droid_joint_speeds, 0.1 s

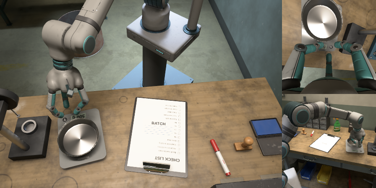R joints -14 18 18 74 4 47 68, 721 123 1003, 36 14 -92, 54 -84 8, 42, tips 0 -31 179, 27 15 179, -27 15 178. Camera 850 589 1695, -42 -36 -83, -64 77 -1

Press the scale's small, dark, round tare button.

[0.00, -0.06, 0.06, 0.10, -0.44, -0.12, -0.43, 0.77, 0.000, 0.000, 0.000, 0.000, 0.000, 0.000, 0.000, 0.000, 0.000]
